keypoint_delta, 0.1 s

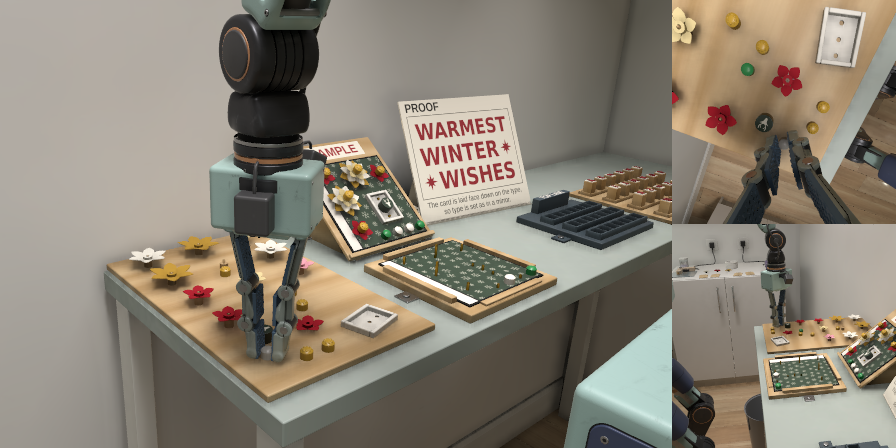R -56 332 579, 0 100 0, 98 0 -21, 13. Base. Camera 363, 1 34 94, 100 -4 0

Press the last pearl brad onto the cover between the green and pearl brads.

R500500500512500497488500503
